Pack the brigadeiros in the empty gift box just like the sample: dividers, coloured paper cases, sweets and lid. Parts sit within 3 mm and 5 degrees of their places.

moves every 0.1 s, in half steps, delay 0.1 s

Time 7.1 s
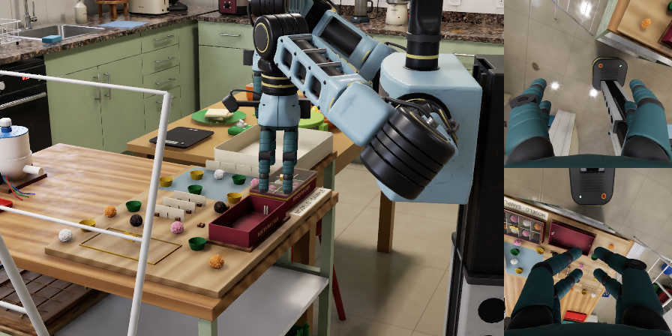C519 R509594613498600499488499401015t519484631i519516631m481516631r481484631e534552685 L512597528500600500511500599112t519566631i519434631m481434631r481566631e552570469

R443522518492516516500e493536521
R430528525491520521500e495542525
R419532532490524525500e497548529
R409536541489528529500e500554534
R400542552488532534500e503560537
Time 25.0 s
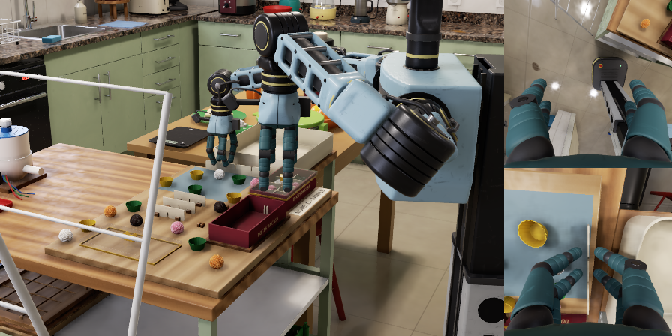C519 R480662733500600500539500592016t519484631i519516631m481516631r481484631e552591711 L513597529500600500511500599112t519566631i519434631m481434631r481566631e552569469

hold
hold
hold
Rt500505500i500494500m500494500r500506500
hold
Rt500505500
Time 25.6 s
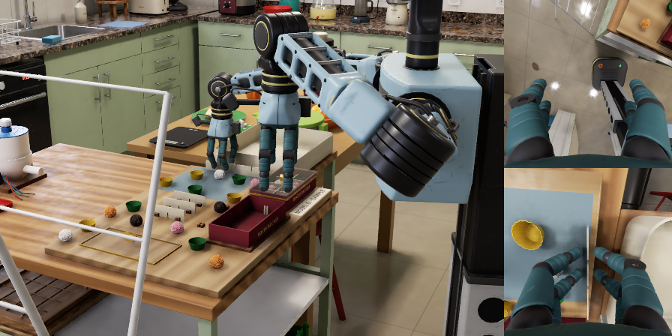C519 R480664733500600500539500592012t519486631i519514631m481514631r481486631e552592711 L513597529500600500511500599112t519566631i519434631m481434631r481566631e552569469

Rt500505500i500494500m500494500r500506500
Rt500505500i500494500m500494500r500506500
Rt500505500i500494500m500494500r500506500
Rt500501500i500497499m500497499r500503499
Rt500504497i500493496m500494496r500507496
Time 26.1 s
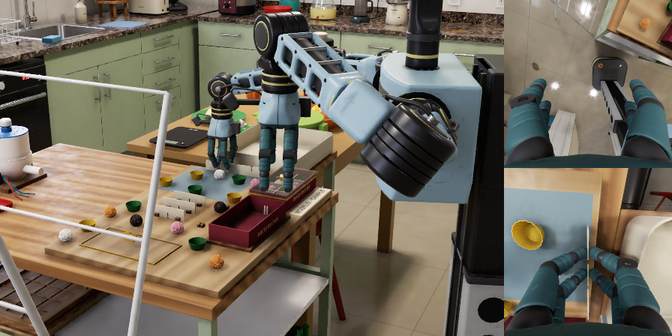C519 R480664733500600500539500592000t519492632i519508632m481508632r481492632e552592711 L513597529500600500511500599112t519566631i519434631m481434631r481566631e552569469

Rt500504497
Ri500494497m500494497r500506497
Rt500503499
Ri500495498r500505498
R501490498
R501474498
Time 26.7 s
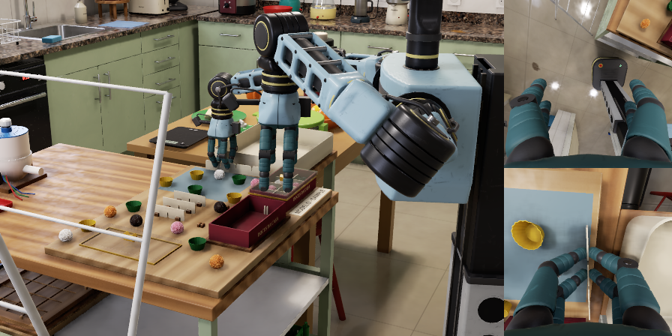C519 R480664733500600500539500592000t519492631i519507631m481507631r481493631e552592711 L513597529500600500511500599112t519566631i519434631m481434631r481566631e552569469

R506450487500506500500
R512424466500518500500
R522418430502536501500
R533432387502558501500
R542454353502574501500
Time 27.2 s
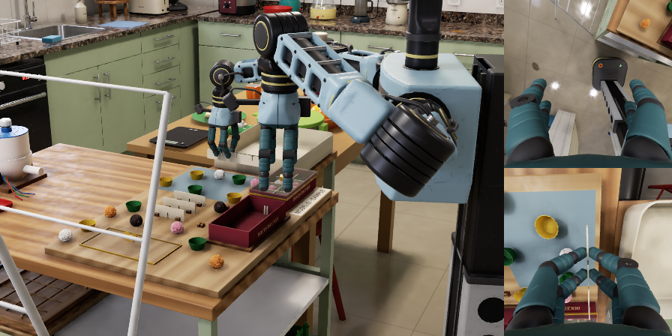C519 R482653727499600501549499587000t519493631i519507631m481507631r481493631e556588713 L513597529500600500511500599112t519566631i519434631m481434631r481566631e552569469

R548474332502584501500
R550484323500588503500
R551490322499590502500e503492503
R553492320499592502500
R553494320500592500500
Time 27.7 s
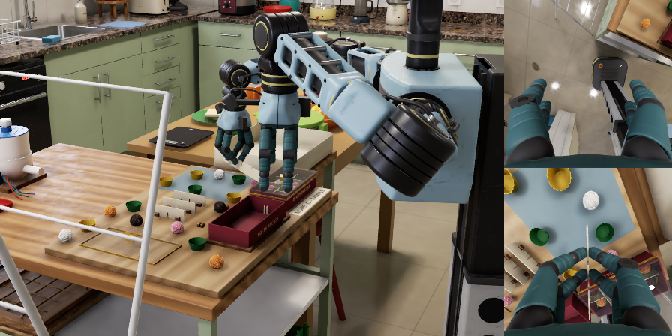C519 R490648694498600503588500547000t519493631i519507631m481507631r481493631e564587716 L513597529500600500511500599112t519566631i519434631m481434631r481566631e552569469

R553494320500592500500
R553496320501592498500
R550498323500590497500
R551502329500588497500e407508449
R544510352498576499500e414506447
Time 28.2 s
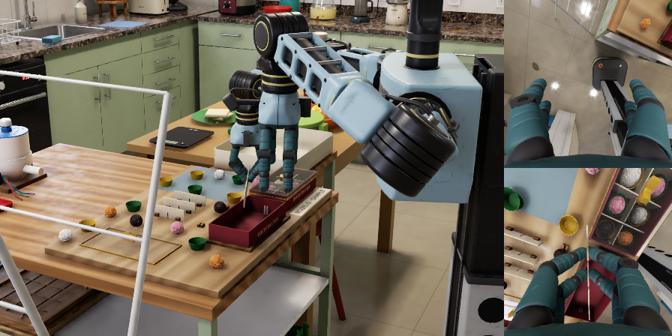C519 R500647660501600506599500487000t519493631i519507631m481507631r481493631e554587712 L513597529500600500511500599112t519566631i519434631m481434631r481566631e552569469

R535518389500558500500
R525520430498536499500
hold
R507506485498508499500
R504502495
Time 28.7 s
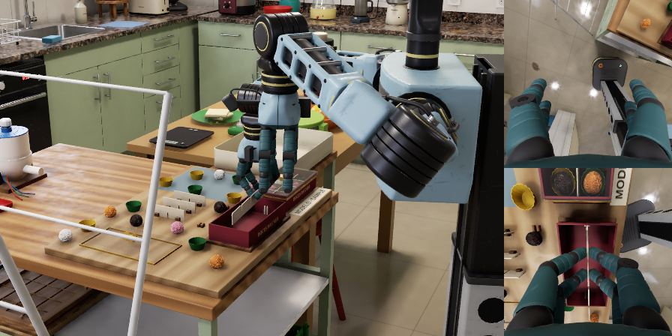C519 R505650642503600505590500457000t519493631i519507631m481507631r481493631e542588705 L513597528500600500511500599112t519566631i519434631m481434631r481566631e552569469

hold
hold
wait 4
R499498504499502502500
R498498506499504502500
R498504506
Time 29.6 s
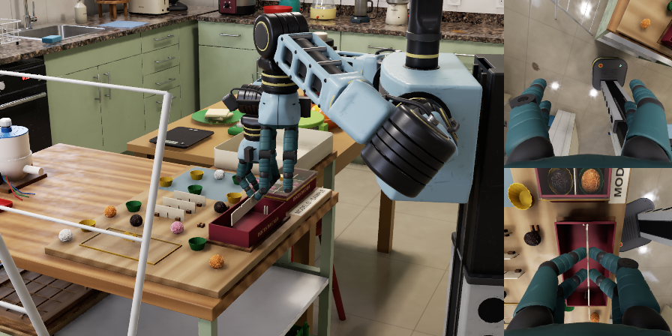C519 R505650642503600505590500456000t519493631i519507631m481507631r481493631e542588705 L513597529500600500511500599112t519566631i519434631m481434631r481566631e552569469

R499514504
R498514499
R498512496
R500512497496500502500
R503514500492500504500
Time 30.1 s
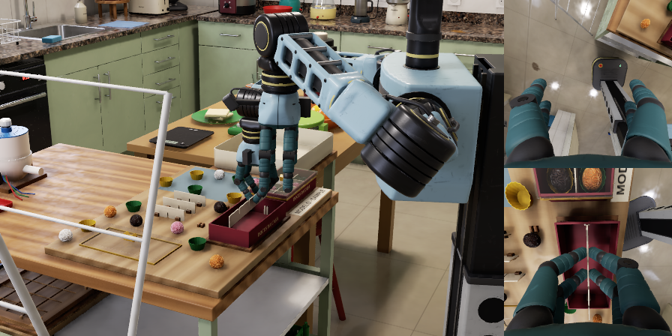C519 R504652642503600504589500454000t519493631i519507631m481507631r481493631e542589705 L513597529500600500511500599112t519566631i519434631m481434631r481566631e552569469

R503520503491500505500
R505522504
hold
R503510503
hold
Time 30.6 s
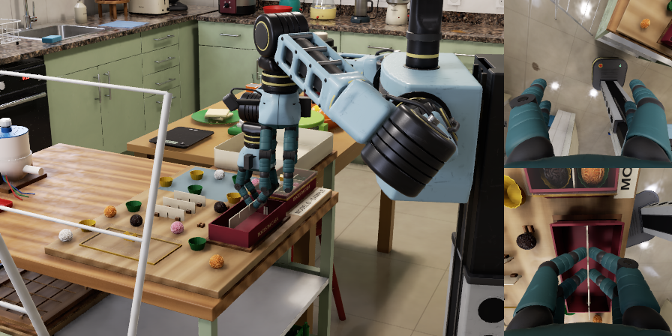C519 R504656642500600500589500454000t519493631i519507631m481507631r481493631e544591706 L513597529500600500511500599112t519566631i519434631m481434631r481566631e552569469

hold
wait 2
R500506500
R500514500
R500520500
R503522500
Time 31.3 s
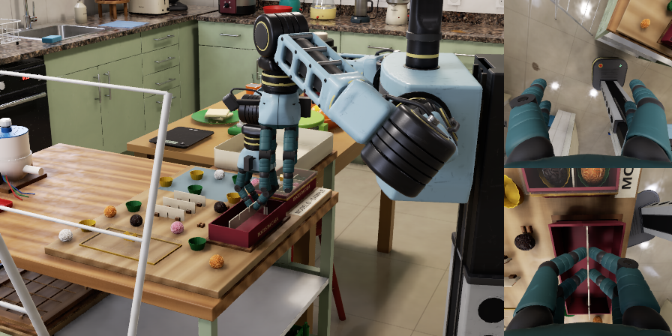C519 R504657642500600500589500454000t519493631i519507631m481507631r481493631e544591706 L513597529500600500511500599112t519566631i519434631m481434631r481566631e552569469

R503522500
R504522501
R502518501
R502514501
hold
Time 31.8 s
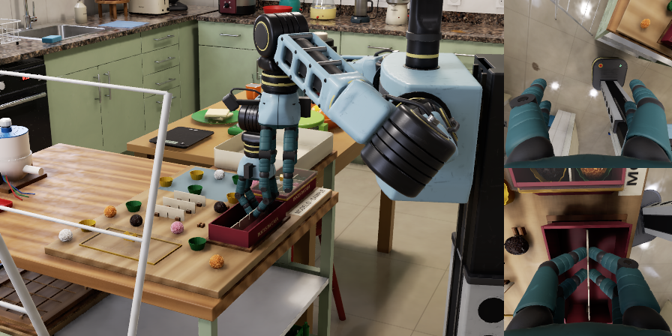C519 R504661642500600500589500454000t519493631i519507631m481507631r481493631e544593706 L513597529500600500511500599112t519566631i519434631m481434631r481566631e552569469

hold
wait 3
Rt500502499i500498499m500497499r500503499
Rt500499500i500499500m500501500r500499500
Rt500498500i500502500m500502500r500498500
Rt500496500i500504500m500504500r500496500
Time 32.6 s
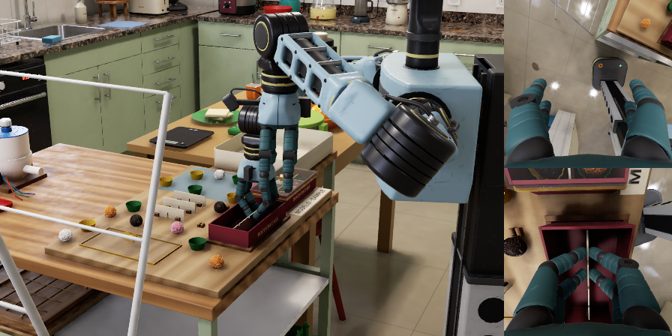C519 R504662642500600500589500454000t519492631i519508631m481508631r481492631e544593706 L513597529500600500511500599112t519566631i519434631m481434631r481566631e552569469

Rt500493500i500508500m500507500r500493500
hold
hold
Ri500502500
R502490501
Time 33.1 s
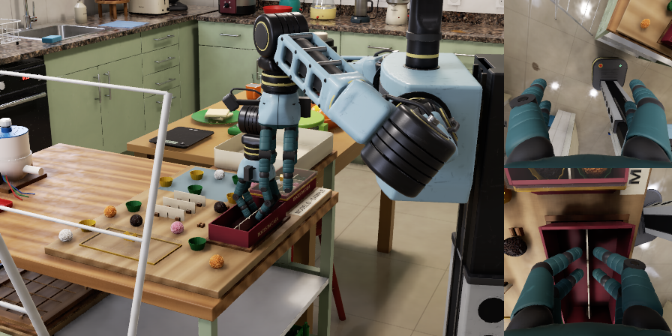C519 R504662642500600500589500454014t519485631i519515631m481515631r481485631e544593706 L513597529500600500511500599112t519566631i519434631m481434631r481566631e552569469

R502472501
R484454507500484500500
R452440520500452500500
R414444535500416500500
R382454548500386500500
